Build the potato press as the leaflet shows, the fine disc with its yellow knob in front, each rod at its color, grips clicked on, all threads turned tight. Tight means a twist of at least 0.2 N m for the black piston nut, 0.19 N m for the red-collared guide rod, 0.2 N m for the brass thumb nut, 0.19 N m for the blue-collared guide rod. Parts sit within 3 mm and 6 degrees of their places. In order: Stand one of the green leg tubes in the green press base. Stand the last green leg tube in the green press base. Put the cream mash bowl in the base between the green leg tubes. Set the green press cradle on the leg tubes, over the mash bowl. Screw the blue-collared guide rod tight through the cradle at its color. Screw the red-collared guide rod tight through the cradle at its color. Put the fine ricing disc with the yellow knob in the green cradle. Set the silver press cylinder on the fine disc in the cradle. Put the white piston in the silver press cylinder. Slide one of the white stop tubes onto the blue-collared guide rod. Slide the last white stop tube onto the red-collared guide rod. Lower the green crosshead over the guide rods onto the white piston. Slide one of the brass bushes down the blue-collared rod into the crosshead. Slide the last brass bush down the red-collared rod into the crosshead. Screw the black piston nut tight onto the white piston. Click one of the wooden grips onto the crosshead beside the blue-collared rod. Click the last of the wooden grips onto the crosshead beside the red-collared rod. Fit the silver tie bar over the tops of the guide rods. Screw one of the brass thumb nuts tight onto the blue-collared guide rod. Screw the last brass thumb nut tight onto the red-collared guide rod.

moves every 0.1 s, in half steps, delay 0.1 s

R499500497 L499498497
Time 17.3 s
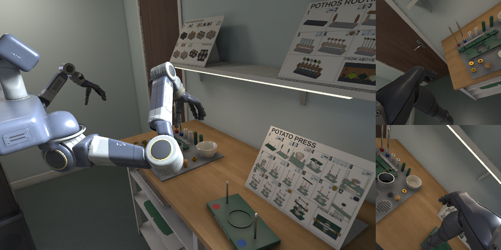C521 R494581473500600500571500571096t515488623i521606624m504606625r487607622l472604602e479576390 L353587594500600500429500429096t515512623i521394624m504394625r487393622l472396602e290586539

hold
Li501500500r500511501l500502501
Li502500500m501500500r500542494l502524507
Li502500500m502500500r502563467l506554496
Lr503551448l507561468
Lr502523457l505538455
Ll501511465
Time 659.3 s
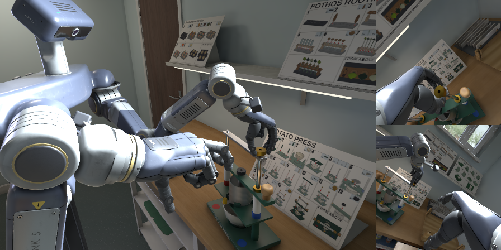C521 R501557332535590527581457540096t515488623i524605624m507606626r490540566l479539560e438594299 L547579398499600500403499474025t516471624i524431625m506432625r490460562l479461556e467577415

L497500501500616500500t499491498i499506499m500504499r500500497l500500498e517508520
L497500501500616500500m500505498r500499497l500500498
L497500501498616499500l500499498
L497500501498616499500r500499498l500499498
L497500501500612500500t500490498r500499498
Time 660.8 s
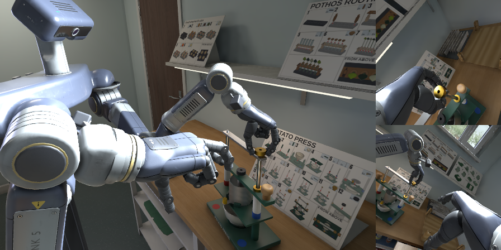C521 R501557331535590527581457540096t515488623i524605624m507606626r490540566l479539560e438594299 L547579398498600499402498479027t515473624i524431625m506431625r490460566l479461559e467578415

L497496503503392499500t500495498i500502499m500502499r500499499l500500499
L497496503501442496500t501490498i499504499m500504499r500500497l500500497
L498498506501526496500t501490498i499505499
L498498506500584500500t502493499i499503500r500500497l501500497
L498500506500608500500t501493498m500502499r500500497
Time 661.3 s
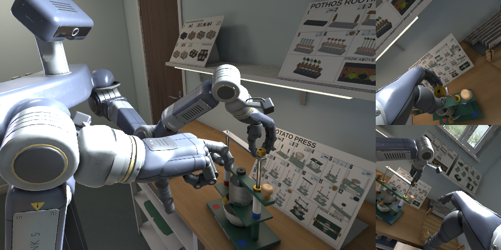C521 R501557331535590527581457540096t515488623i524605624m507606626r490540566l479539560e438594299 L546579398499600500407499464025t515471624i523431625m506432625r490460563l479461557e467576414

L499500504498614499500t500492498i500504499m500503499r500500497l501499498
L499500502500616500500t499491498i500505499r500500497l500500498
L499500502501616498500l500500498e528490524
L497498501498616499500t500490497i500505499m500503499r500499497l500500498
L498498499500616500500t500489497m500504499l500499498
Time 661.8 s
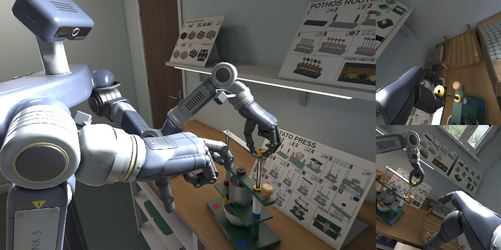C521 R501557332535590527581457540096t515488623i524605624m507606626r490540566l479539560e438594299 L547579398499600501419499558024t515471624i524432625m506433625r490460559l479460554e470580419

L498498499498612499500i499505499
L496498501498600499500r499499499l500499499
L496498501498560499500
L496498501498520499500
Lt500491498i500504499m500502499r500499499l500499499
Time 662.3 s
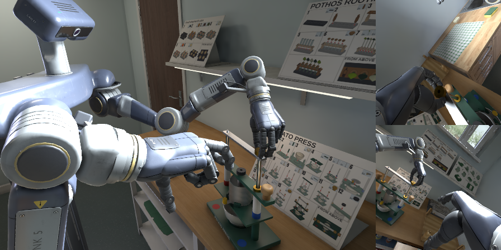C521 R501557332535590527581457540096t515488623i524605624m507606626r490540566l479539560e438594299 L547579398500600501487499599024t515472624i523432625m506433625r490458557l478459552e482566431

Lt500490497i500505499m500503499
L496498501500492500500t500492498i500504499m500502499
L496498501500454500500t500497500i500501500m500501500l500501500e478530472
L496498501500414500500t501501500i499499500m500499500r500501501l500501501
L496498501500392500500t501502500i499497500m500498500
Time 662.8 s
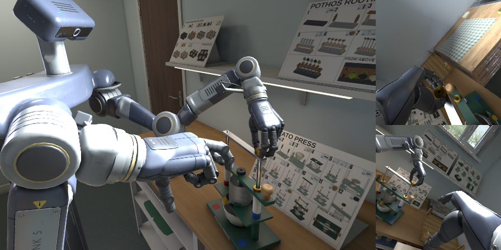C521 R501557332535590527581457540096t515488623i524605624m507606626r490540566l479539560e438594299 L547579398500600500455500590026t513473624i524432625m506432625r490458556l478459551e477573425

L496498501500384500500t502503500i500496500m500497500
L497498503501382498500t501503500i500496500m500496500
L497498503503382499500t501498500i501502500m500499500r500501507l501502506
L497498503503380499500t500497500i500504500m500499500r500501509l501502508e473494468
L497496503501380498500
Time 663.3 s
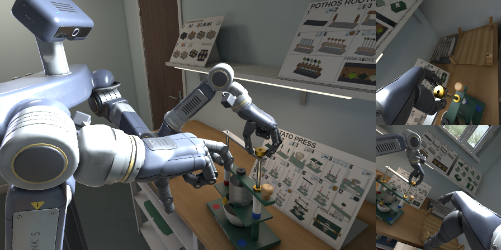C521 R501557331535590527581457540096t515488623i524605624m507606626r490540566l479539560e438594299 L546579398498600500400498501029t515474624i524430625m506429625r490460563l479461557e467580416

L497494503501386498500t500499500i499500500
L497496503501394498500t500495499i499502500m500502500r500500499l500500499
L497496503501444496500t501491498i500504499m500505499r500500497l501500497
L498498506501526498500t501490498i500505499
L498500506500584500500t501493498i500505499r500500497l501499497
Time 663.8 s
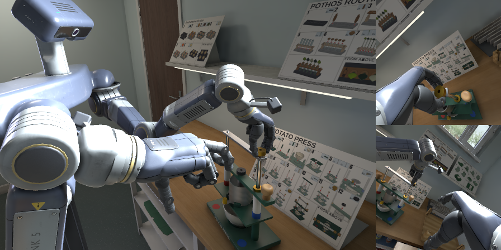C521 R501557331535590527581457540096t515488623i524605624m507606626r490540566l479539560e438594299 L546579397499600499420499440025t515471624i524431625m506431625r490460564l479461558e468570413

L498500506500608500500t500493498r500500497
L498500506501616498500t500492498i499505499m500503499l500500498
L499500504501616498500t499490498r500500497l500500498e514512521
L499500504498616499500m500504499l500500498
L499500502498618499500r500499497l500499498
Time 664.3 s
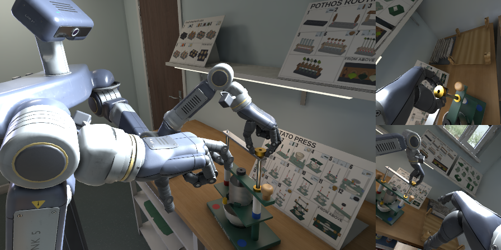C521 R501557331535590527581457540096t515488623i524605624m507606626r490540566l479539560e438594299 L546579398499600501412499548024t516471624i523432625m506431624r490460559l479460554e470580419

L499500502498616499500l500499498
L499500502498612499500
L499498502498594499500t500492498i500503499m500502500
L498498499498518499500t500497500i500501500m500501500e509484505
L498498499498436499500t500501500i500499500m500499500r500500501l500500501
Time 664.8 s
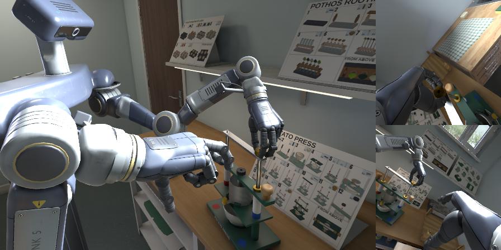C521 R501557332535590527581457540096t515488623i524605624m507606626r490540566l479539560e438594299 L547579398500600501471499596025t516472624i524432625m506431625r490459557l479459552e480570428

L496498501498396499500t500502500i499498500m500498500
L494498500500386500500t500503500i499497500m500496500e449546456
L496498501500384500500t500503500i500496500m500496500
L497498503500382500500t500498500i501502500m500502501r500501507l501502506
L497498503500382500500i501505500r500501508l501502507
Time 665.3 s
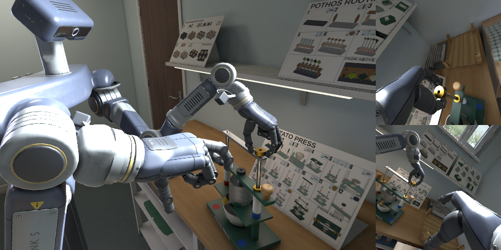C521 R501557331535590527581457540096t515488623i524605624m507606626r490540566l479539560e438594299 L546579398499600500403499522032t515475625i524428625m506428625r490460560l479460554e468581417

L497498501501384498500i500505500m500505500
L498498499501388498500t500498499i500500499m500501499
L496496499501394498500t501493498i499501499m500501499r500499499l500499499
L497496503t502489497i499503499m500503498r500500497l500500497
L496500505503526499500i499505499m500506498l501500497
